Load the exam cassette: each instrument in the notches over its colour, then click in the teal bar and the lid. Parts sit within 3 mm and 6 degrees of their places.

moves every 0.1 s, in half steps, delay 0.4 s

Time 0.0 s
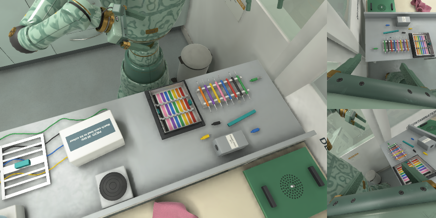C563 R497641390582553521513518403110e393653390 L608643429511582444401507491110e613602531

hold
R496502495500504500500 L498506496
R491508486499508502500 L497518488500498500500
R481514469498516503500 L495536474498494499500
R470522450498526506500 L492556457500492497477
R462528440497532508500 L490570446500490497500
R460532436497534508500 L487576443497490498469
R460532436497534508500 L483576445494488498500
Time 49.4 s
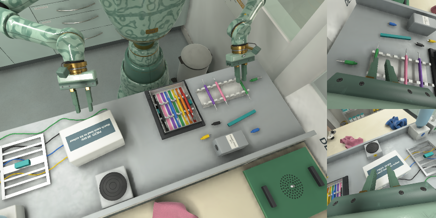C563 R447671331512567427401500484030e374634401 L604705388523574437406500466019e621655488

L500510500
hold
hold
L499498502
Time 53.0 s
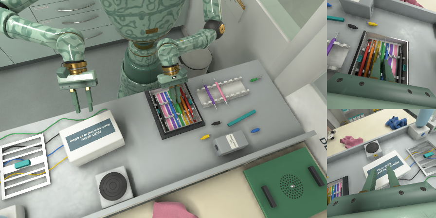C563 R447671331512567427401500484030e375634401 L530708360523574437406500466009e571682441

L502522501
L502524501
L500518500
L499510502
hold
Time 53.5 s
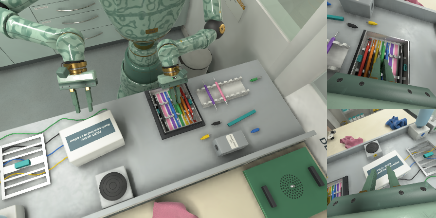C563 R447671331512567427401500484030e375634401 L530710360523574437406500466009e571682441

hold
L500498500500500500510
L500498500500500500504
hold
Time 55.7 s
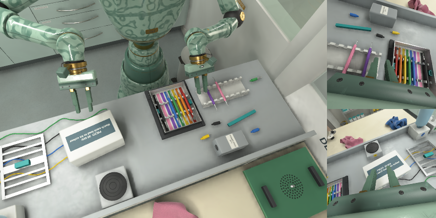C563 R447671331512567427401500484030e375634401 L560704372523574436406500466020e594679456

L500522503
L499516502
L500508500
hold
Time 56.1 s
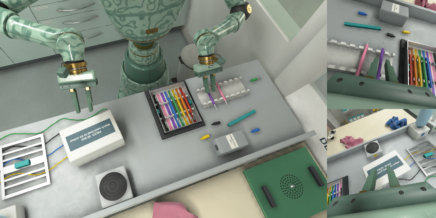C563 R447671331512567427401500484030e374634401 L568709375523574436406500466020e602676464

L500500500
hold
L499500502500500500481
hold
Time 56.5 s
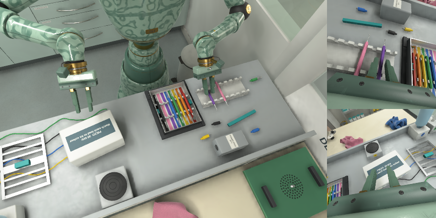C563 R447671331512567427401500484030e375634401 L568712375523574436406500466020e602676465

hold
hold
hold
hold
L500486500
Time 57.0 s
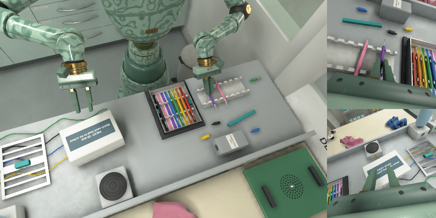C563 R447671331512567427401500484030e375634401 L568712375523574436406500466008e602676465

L497472498
L477460491
L450458483e461518461
L427468474e438526449
L415484467e427526444
L411494466
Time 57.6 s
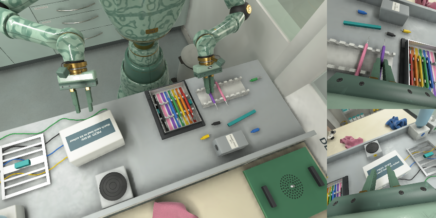C563 R447671331512567427401500484030e375634401 L567709375523574436406500466008e602676464

L409502468
L409506468
L412510467
L418514469
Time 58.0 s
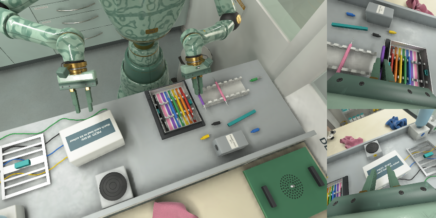C563 R447671331512567427401500484030e375634401 L551703368523574437406500466008e590680454

L429516475
L449514482
L470510490
L488504496
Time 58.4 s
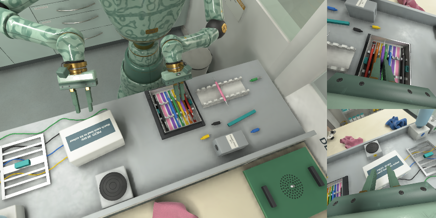C563 R447671331512567427401500484030e375634401 L534705362523574437406501466008e573682443

hold
hold
hold
hold
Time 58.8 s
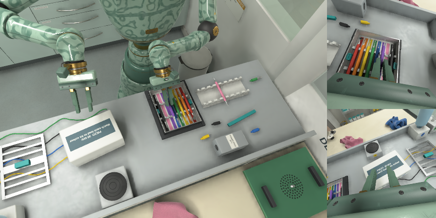C563 R447671331512567427401500484030e375634401 L522708357523574437406501466008e564682438

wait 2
L500510500
L500522500
L500524500
L499518502
L499510502
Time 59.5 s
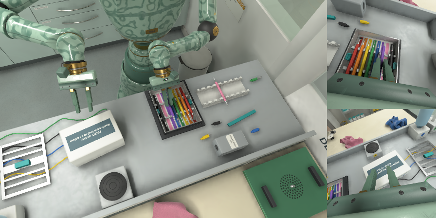C563 R447671331512567427401500484030e374634401 L522708357523574436406500466008e563681438

hold
hold
L502498501500500500510
L502498501500500500504
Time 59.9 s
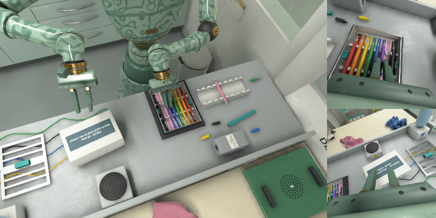C563 R447671331512567427401500484030e374634401 L522713357523574436406500466008e564682438

L500500500
hold
hold
hold
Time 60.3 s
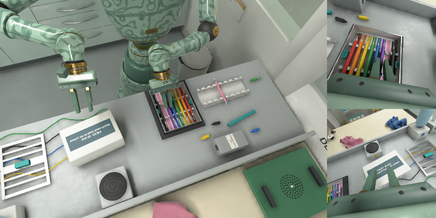C563 R447671331512567427401500484030e375634401 L522713357523574436406500466014e564682438

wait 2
L500484500
L503468502
L514462508
L530464513500500500507
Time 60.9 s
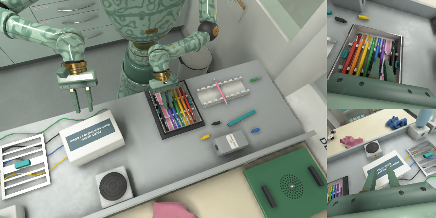C563 R447671331512567427401500484030e375634401 L522713357523574436406500466012e564682438

L558474523
L582482531
L595490536
L597494537
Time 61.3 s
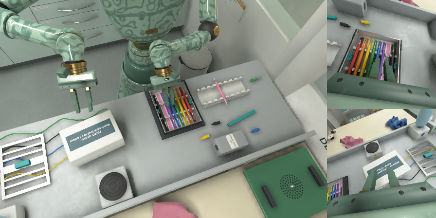C563 R447671331512567427401500484030e375634401 L524707358523574436406500466015e564682438

L597498537
L595500536
L597502537
L597504537
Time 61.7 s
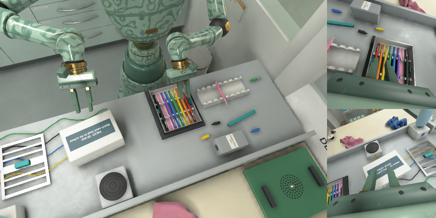C563 R447671331512567427401500484030e374634401 L541703365523574436406500467019e578683446

L595506536
L588510533
L567518527
L544522518
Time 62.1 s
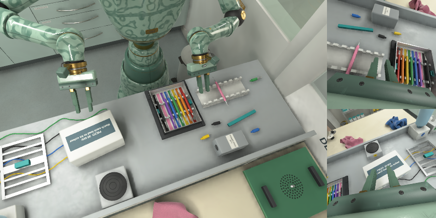C563 R447671331512567427401500484030e374634401 L560703372523574436406500467019e596679458

L523526509
L508526503
L500522500
L497516500
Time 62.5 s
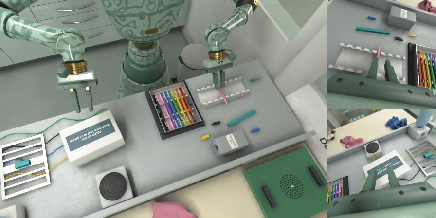C563 R447671331512567427401500484030e374634401 L579706379523574436406500467019e609671471

L499508502
hold
L500500500
L500500500
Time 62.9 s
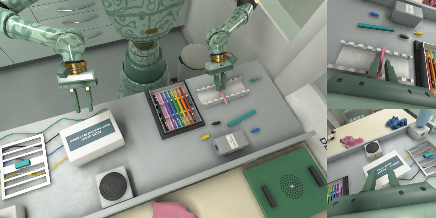C563 R447671331512567427401500484030e374634401 L581711380523574436406500466019e610671474

L500500500500500500481
hold
hold
hold
hold
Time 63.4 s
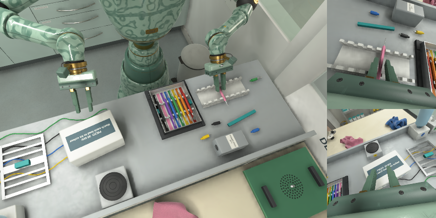C563 R447671331512567427401500484030e375634401 L581712380523574436406500466019e610671474

hold
L499482502
L494464498
L471450489
L441444479
L418456469
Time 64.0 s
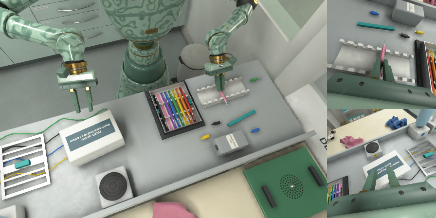C563 R447671331512567427401500484030e375634401 L581712380523574436406500466008e610671474

L405472464498500499500
L400486463
L400496463
L399502462
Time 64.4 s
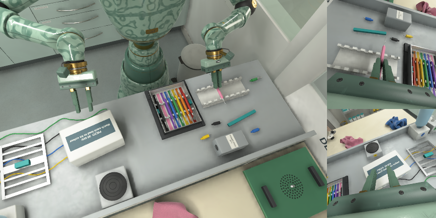C563 R447671331512567427401500484030e375634401 L572701377523574436406500466008e607672468

L399508462
L400514463
L402518465
L408524467
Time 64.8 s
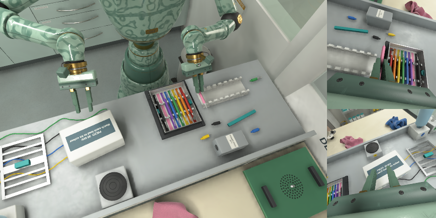C563 R447671331512567427401500484030e375634401 L553699369523573436406500466008e591679452

L417528471
L441524479
L464518488
L485510494
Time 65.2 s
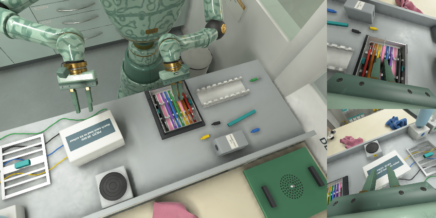C563 R447671331512567427401500484030e375634401 L529703360523574436406501466008e572681441

L496502499
hold
hold
hold
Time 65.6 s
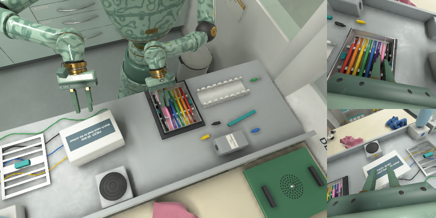C563 R447671331512567427401500484030e375634401 L518708356523573436406501466008e561680435

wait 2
L502512501
L502522501
L502524501
L500518500
L500510500
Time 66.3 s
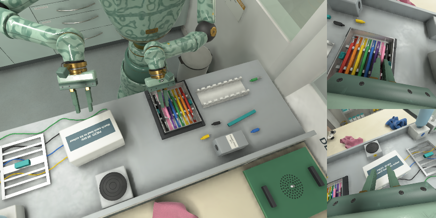C563 R447671331512567427401500484030e374634401 L518708356523573436406500466008e561680435

hold
hold
L499498502500500500510
L499500502500500500504
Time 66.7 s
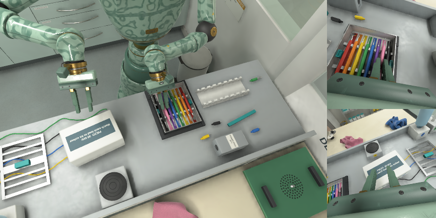C563 R447671331512567427401500484030e374634401 L518713356523573436406500466008e561680436

hold
hold
hold
hold
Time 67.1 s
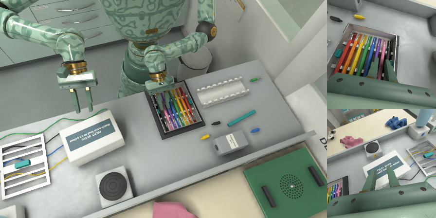C563 R447671331512567427401500484030e375634401 L518713356523573436406500466017e561680436

hold
L500482500
L500464500
L501454498497502500500
L504454495493506502500
L511462498486514502500
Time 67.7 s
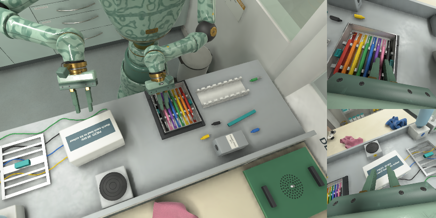C563 R447671331512567427401500484030e375634401 L518713356523573436406500466012e561680436

L520472503478522503505
L530480507475526504500
L534484511473526503500
L533484512474528501500
